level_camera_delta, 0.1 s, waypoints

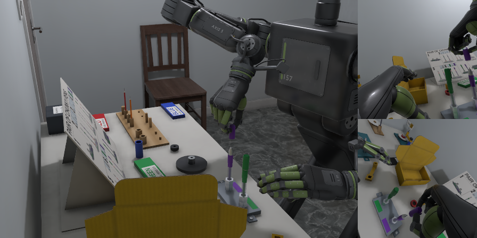R 132 412 859, 0 100 0, -63 0 -77, 4, tips 18 33 106, 19 60 108, 7 45 64, -10 42 58, -22 41 52. L 220 479 695, -72 61 32, 69 66 30, 96, tips 15 12 123, 21 -106 124, 4 -106 125, -13 -107 122, -28 -104 102. Base. Camera 600, 0 40 92, 100 1 0

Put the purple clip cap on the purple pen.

R501515497500502500496t500501499i500496498m500500500r500500500l501500500 L500500501500500500500 B500500500
